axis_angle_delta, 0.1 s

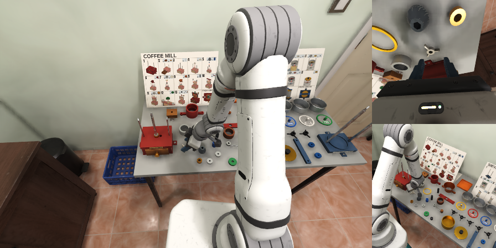R 428 195 49, 10 47 -88, -98 20 0, 48. Base. Camera 0 157 731, 63 5 -78, 8 -100 0

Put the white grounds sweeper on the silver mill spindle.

position: 0.1 0.0 0.0; rotation: 0.38 -0.91 -0.18 0.1
base: 0.0 0.0 0.0
